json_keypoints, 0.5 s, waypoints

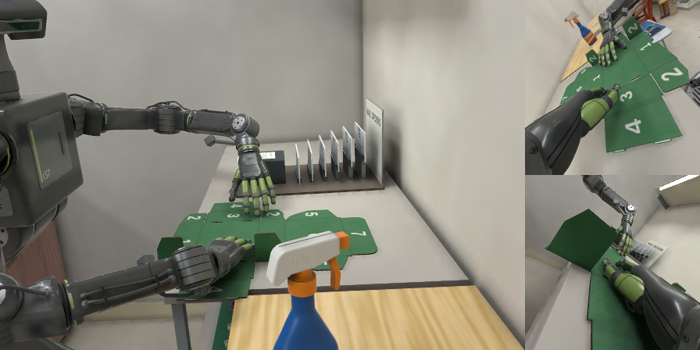R 470 -125 780, 9 46 -89, 21 86 46, 33, tips 68 88 85, 32 131 108, 6 141 114, -21 133 109, -47 114 93. L 511 173 829, -1 -7 -100, -19 98 -7, 14, tips 63 -92 85, 30 -117 117, 6 -125 124, -19 -117 118, -42 -97 104. Base. Camera 606 -1010 1272, -4 96 -29, 100 3 -7
{"right": {"points": [459.4, -179.2, 886.1, 464.4, -147.2, 767.6, 475.7, -101.8, 792.1], "thumb": [67.9, 88.4, 84.5], "index": [32.5, 131.3, 108.3], "middle": [5.8, 141.4, 113.6], "ring": [-21.2, 132.9, 108.6], "little": [-46.8, 113.9, 93.0]}, "left": {"points": [511.4, 182.4, 948.5, 507.4, 190.0, 827.6, 513.9, 156.8, 830.1], "thumb": [63.0, -92.0, 84.7], "index": [30.3, -116.5, 117.0], "middle": [5.8, -125.1, 124.0], "ring": [-19.3, -117.3, 118.5], "little": [-41.7, -96.6, 103.5]}, "base": [0.0, 0.0, 0.000]}

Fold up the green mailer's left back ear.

{"right": {"points": [458.2, -176.0, 871.5, 463.3, -153.0, 750.4, 475.7, -102.5, 774.0], "thumb": [67.3, 78.9, 96.0], "index": [32.2, 129.3, 109.9], "middle": [5.0, 133.7, 119.1], "ring": [-21.8, 127.6, 112.2], "little": [-46.7, 112.4, 94.7]}, "left": {"points": [556.1, 213.4, 960.2, 543.5, 257.5, 847.5, 549.3, 218.2, 838.8], "thumb": [68.7, -87.5, 86.5], "index": [30.6, -119.2, 115.4], "middle": [5.7, -127.7, 122.1], "ring": [-19.5, -119.9, 117.2], "little": [-43.4, -101.4, 101.5]}}
